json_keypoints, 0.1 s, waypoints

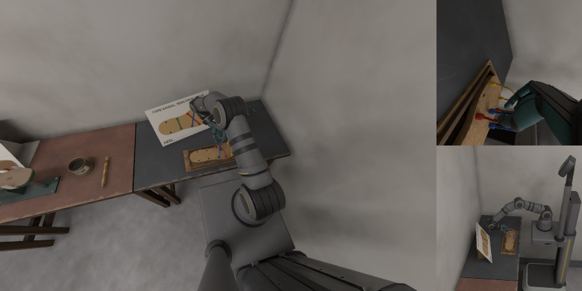R 405 37 86, -60 15 -78, -33 -94 7, 8, tips 13 25 104, 13 53 105, 5 37 62. Base. Camera 6 143 741, 49 -12 -86, -24 -97 0
{"arm": {"points": [477.1, 18.8, 180.1, 409.6, 50.2, 85.0, 400.5, 24.3, 86.9], "thumb": [12.6, 24.9, 104.3], "index": [13.0, 53.2, 105.2], "middle": [5.1, 36.8, 62.5]}, "base": [0.0, 0.0, 0.000]}

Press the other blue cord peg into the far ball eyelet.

{"arm": {"points": [464.6, 2.5, 175.9, 406.7, 45.6, 79.0, 390.8, 23.0, 82.4], "thumb": [12.6, 24.7, 104.3], "index": [12.8, 53.7, 105.2], "middle": [5.1, 36.7, 62.5]}, "base": [0.7, 0.8, 0.000]}
